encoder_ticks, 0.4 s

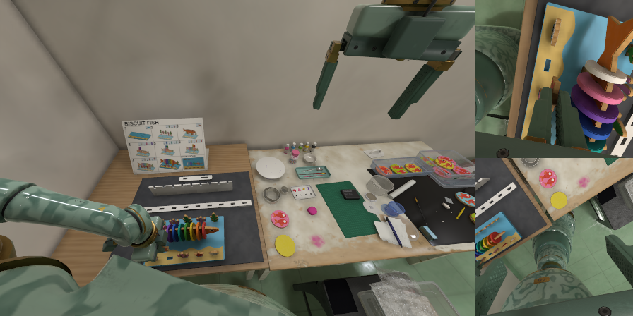R joints 132 26 -100 93 -95 120 -156, 398 -105 593, 0 0 -100, 0 -100 0, 110. L joints 60 77 -116 138 56 -73 28, 190 307 136, 4 1 -100, 94 34 4, 7. Torso joints 482. Base. Camera 105 22 721, 67 18 -71, 26 -96 0
3553,2347,914,3101,970,3416,278,110,2728,2919,734,3614,2680,1218,2371,7,482,0,0,2048

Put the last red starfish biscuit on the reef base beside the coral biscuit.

3552,2347,914,3102,970,3415,280,110,2649,2848,717,3512,2571,1297,2402,7,483,0,0,2048
